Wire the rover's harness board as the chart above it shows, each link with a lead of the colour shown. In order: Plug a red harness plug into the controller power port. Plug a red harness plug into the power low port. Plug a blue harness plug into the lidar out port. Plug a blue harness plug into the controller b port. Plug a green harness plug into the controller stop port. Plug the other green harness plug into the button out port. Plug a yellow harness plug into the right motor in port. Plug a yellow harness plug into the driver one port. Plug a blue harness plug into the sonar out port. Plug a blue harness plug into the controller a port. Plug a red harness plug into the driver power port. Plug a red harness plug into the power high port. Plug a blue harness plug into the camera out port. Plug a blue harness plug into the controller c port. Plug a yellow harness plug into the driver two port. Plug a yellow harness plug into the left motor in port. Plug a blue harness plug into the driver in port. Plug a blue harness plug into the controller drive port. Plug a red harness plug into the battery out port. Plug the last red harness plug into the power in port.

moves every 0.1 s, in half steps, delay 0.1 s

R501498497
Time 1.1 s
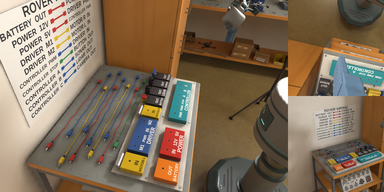C540 R605606481500600501470501405090e660487426

B504502501
B513508502
B526516505
B537522507
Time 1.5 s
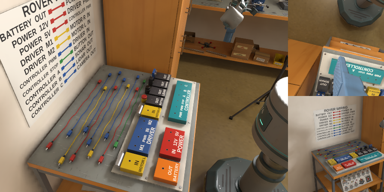C540 R601606479500600500470500404090e657487426

B546527509
B550530509
B551531510
B548529509
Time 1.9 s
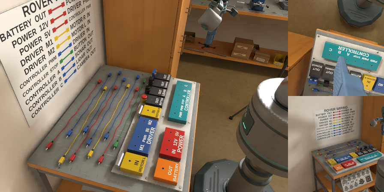C540 R573606470500600501473501404090e630487418

B541525508
B531519506
B519511504
hold
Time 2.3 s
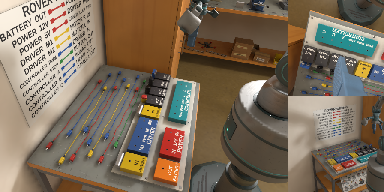C540 R557606464500600501475501403090e616487414

hold
hold
hold
hold
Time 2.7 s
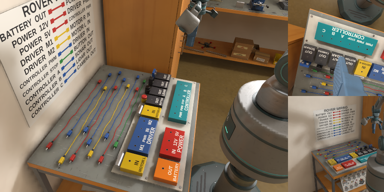C540 R556606465500600501475501403090e614487413

hold
hold
hold
R501504497
R501516497e498518501
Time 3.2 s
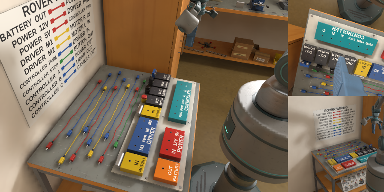C540 R556606465500600501475501403090e614487413

R502530499e500536500
R502542499e498546501
R502550499e494546505
R501548497e495544504
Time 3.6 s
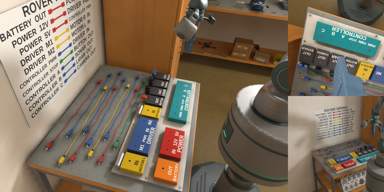C540 R556614465500600501475501403090e614493414

R501544497e496542502
R501538497e498542501
R502538499e500542500
R502538499e500542500
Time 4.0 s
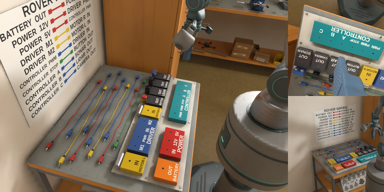C540 R556625465500600501475501403090e613504414

R501538497e500542500
R501538497e498542501
R501536497e500542500
R502528499e503540497
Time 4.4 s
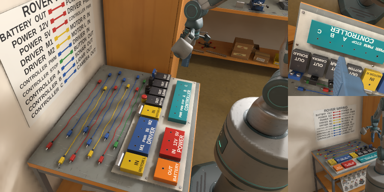C540 R556634464500600501475501403090e613513414

R502514499e505528496
hold
hold
hold
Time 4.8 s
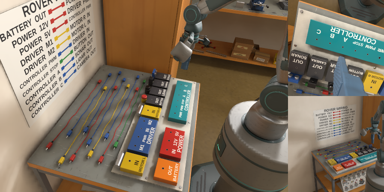C540 R556635465500600501475501403090e614517413

hold
R499498494500500500460
R486494478499498503460
R467492460497496503460
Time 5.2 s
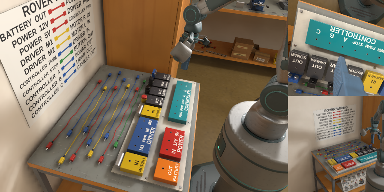C540 R555635463499600500476500403087e614516413

R446498437489504505460
R430508417480514504460
R424516407473524503500
R422520403469532503500
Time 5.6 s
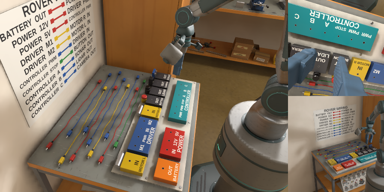C540 R541637447497599488467488406026e608518413

R420522404465538500500
R423522405462542497500
R424522409461544496500
R428522412459544492500
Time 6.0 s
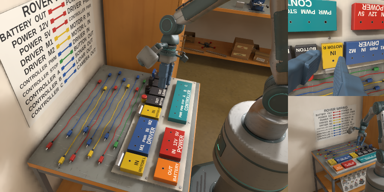C540 R526642430493594468444470423026e598521416

R429522414458546488500
R429524415459546486500
R429524415458544484500
R430526417457544482500
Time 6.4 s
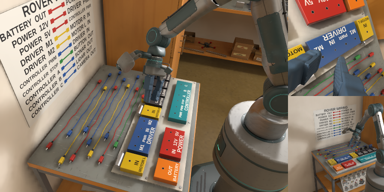C540 R510647412487583445420459456026e584529419

R430528417458542479500
R428530418460540479500
R426530417462538478500
R427534414461536476500
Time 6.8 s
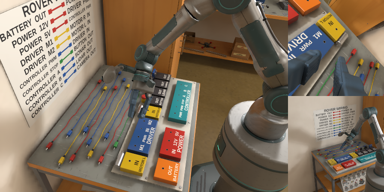C540 R495654394480566428406466494026e569539420

R427536414463532477500
R425538415465528481500
R429540420470524483500
R438542429476518486500
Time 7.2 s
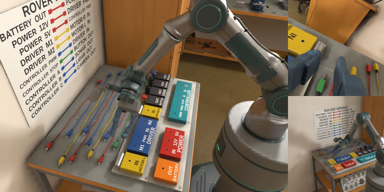C540 R477663374473549417404486523026e551557415

R452536447484508494500
R470530467
R487518486
R498504496498502501500
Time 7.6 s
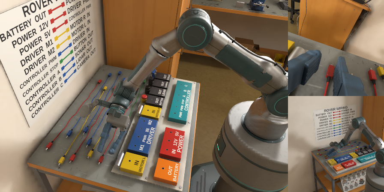C540 R469670366472544415404491527026e545566412

hold
hold
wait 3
R503494501
hold
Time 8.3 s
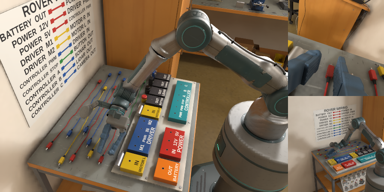C540 R469670366472543414404491527026e545566412

hold
hold
R496506495500500500494
R491514491
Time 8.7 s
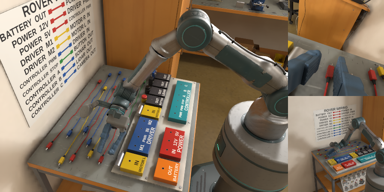C540 R469670366472543414404491527026e545566412

R491518489
R494516492502500499500
R498514495
R499512498
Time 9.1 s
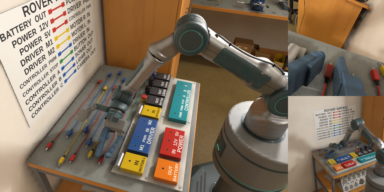C540 R467674364472544415404492527020e542570410

R503510501
R504508500
R504502500
hold
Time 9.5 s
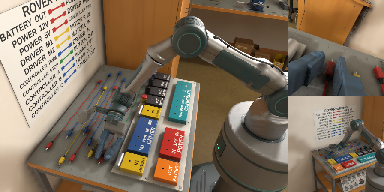C540 R467676364472544415404492527020e542572410

hold
R502498499500500500480
hold
R503496501
hold
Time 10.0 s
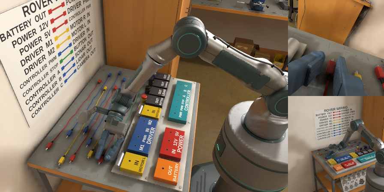C540 R467676364472544415404492527016e542572410

hold
hold
R501490502
R501478502
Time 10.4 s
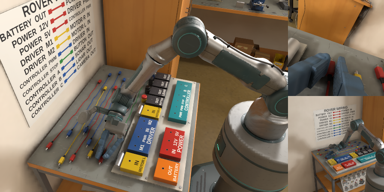C540 R468676364472544415404492527012e542572410

R502466505
R504458509
R504464509
R504482505
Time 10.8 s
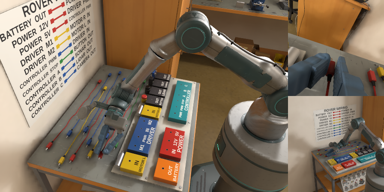C540 R468669365472544415404492527012e545566411

R503494501
hold
hold
R508474512503500501500
R514452527508500499500
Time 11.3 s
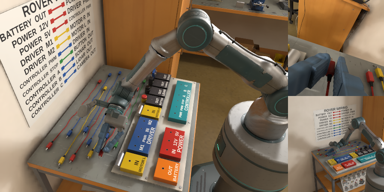C540 R468668365472544415404492527012e546564411

R529434546518496492500
R546430558529494483500
R560436570540496478500
R568448575548498474500
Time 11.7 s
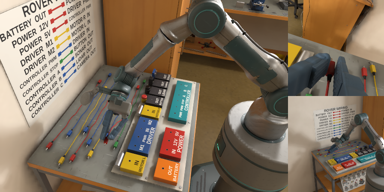C540 R473657374476556421403494525012e554553413

R573458575552500475500
R575466574557502475500
R577474571560504478500
R581480569562504481500
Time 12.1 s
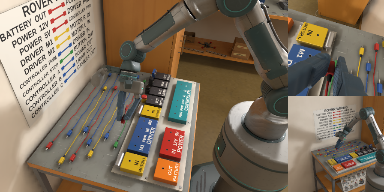C540 R490647392489586450404503526012e574533408

R584486566562504486500
R586490565561506490500
R589494563558504494500
R593496561557500496500
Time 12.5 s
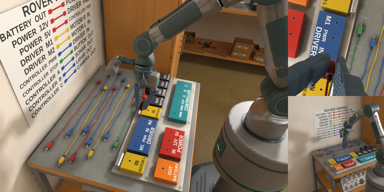C540 R506645404495599486405500531012e585525403

R597502560553498501500
R598508557549496502500
R600522556544494500500
R595538552537492499500
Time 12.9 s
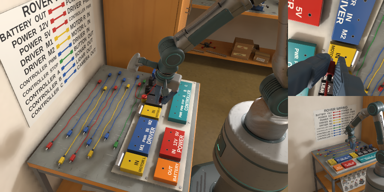C540 R528646418494596527405487527012e602518398

R580560543528492494500
R561574530521492488500
R536570517513494485500
R518550507505496487500
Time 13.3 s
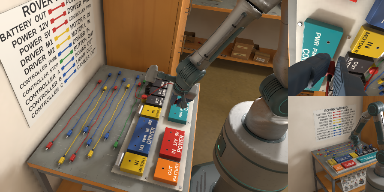C540 R542657425496590543403486519012e597520397

R510526502
hold
hold
hold
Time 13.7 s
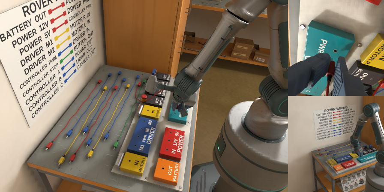C540 R545665426500589545402492517012e589523397

hold
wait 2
R500498500
R498502496
R497504493500502500500
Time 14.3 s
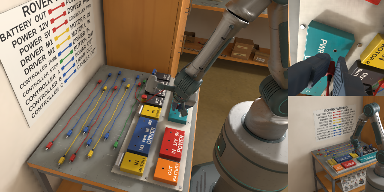C540 R544665426500589545402492517012e589523397

R496506491
R497506493
R498506495
R498506496500500500500
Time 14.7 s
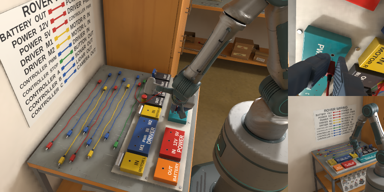C540 R543666424501589545402492518012e587525396

R501506497
R502508499
R503508501498500501500
R502508499486498502500
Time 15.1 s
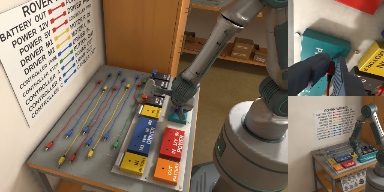C540 R543668424501589545402492518012e585526396

R501508497474498505500
R500506496470498507500
R500504496474498505500
R498504496476498504500
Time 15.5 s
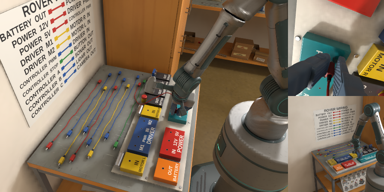C540 R543669423498596528402492518012e589524401

R499506498478498505500
R497508499
R498512501495500502500
R498516501
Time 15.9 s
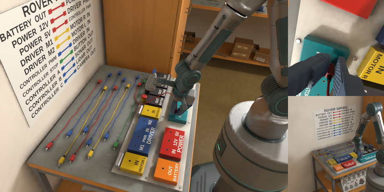C540 R543670422496598519402493519011e590523403

R498512501
R500512500
hold
hold
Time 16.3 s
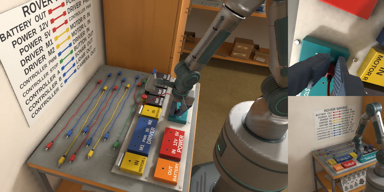C540 R543670422496598519402493519011e589524403

R500504500
R500496500499500503510
R500496500499500503509
hold
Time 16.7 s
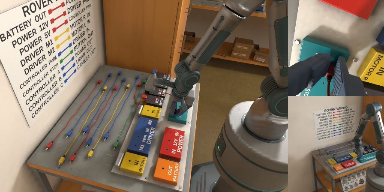C540 R543670422496598519402492519014e590523403

hold
R502494499
R498488495
R493478490500498500506
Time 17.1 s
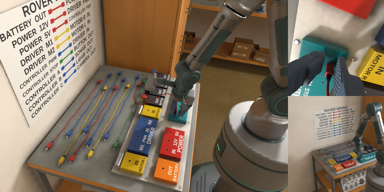C540 R543669422496598518402492519021e590523403

R492460486502496505500
R491438484507494510500
R483410490514492511500
R468394506519492509500
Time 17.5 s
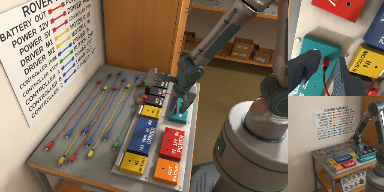C540 R540656419489597523402486514027e603518399

R448406541525500502500
R436432577529510491500
R429466602534518483500
R433490611538522477500
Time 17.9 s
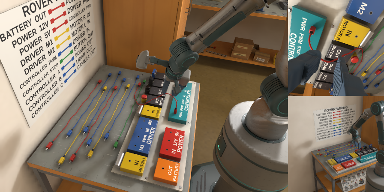C540 R527641433495590542402487516027e600519400

R438508611540522476500
R440518610541522475500
R442528607542522477500
R443538602541522479500
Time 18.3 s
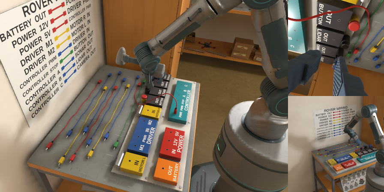C540 R514644456520574564405499531027e572534405

R444546600539520485500
R446556594536520488500
R455572581527516492500
R463582565517512495500
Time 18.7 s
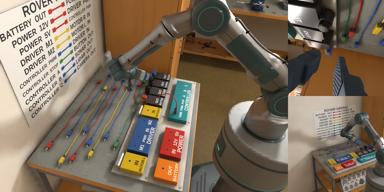C540 R503654474536557574410500544027e554553411

R479574542509506496500
R491560519
R501534506
hold
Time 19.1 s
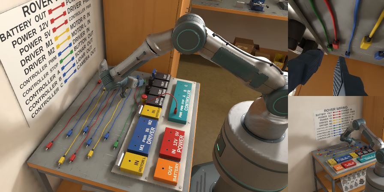C540 R499668481541551576412500548027e542573416

R503500501500500500500
hold
hold
hold
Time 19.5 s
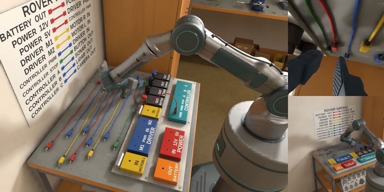C540 R499669481541551575412500548027e542573417

hold
R508508512500500500494
R513518525500502500500
R517524529
R515522524
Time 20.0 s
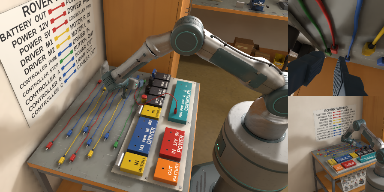C540 R501672485542551575413500548021e542575419

R510518517500500500500
R506514508
R505508502
R505502498
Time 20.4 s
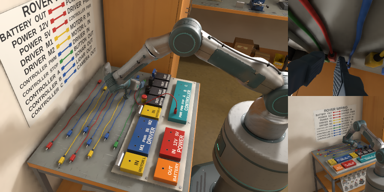C540 R502676488542551575413500549021e541577421

R507500497
R506502495
hold
hold
